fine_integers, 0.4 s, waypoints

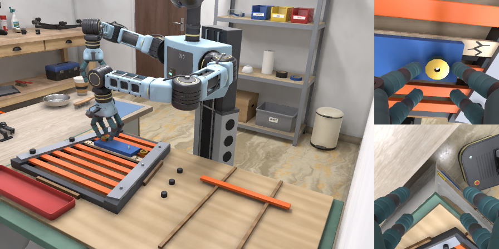R 400 -241 198, 0 0 -100, -94 34 0, 60, tips 19 -38 131, 19 38 131, -19 37 131, -19 -38 131. L 484 96 78, -8 -5 -100, 50 -87 0, 33, tips 19 25 131, 19 -25 131, -19 -25 131, -19 25 131. Base. Camera 903 1178 587, -54 -75 -38, -82 57 4
40021,-24100,19796,-18033,25691,10,5986,1877,-3824,13148,1857,3782,13093,-1857,3744,13138,-1857,-3768,13125,48355,9559,7777,30105,7987,-1392,3330,1883,2457,13132,1857,-2493,13124,-1857,-2473,13118,-1857,2465,13088,0,0,0

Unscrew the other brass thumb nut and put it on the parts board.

40020,-24105,19798,-18035,25694,-3,5982,1876,-3845,13149,1857,3763,13164,-1857,3779,13139,-1857,-3804,13126,48398,11296,7752,30457,-8565,-1427,3307,1941,2364,13066,1857,-2504,13118,-1857,-2421,13151,-1857,2424,13114,21,-6,-2
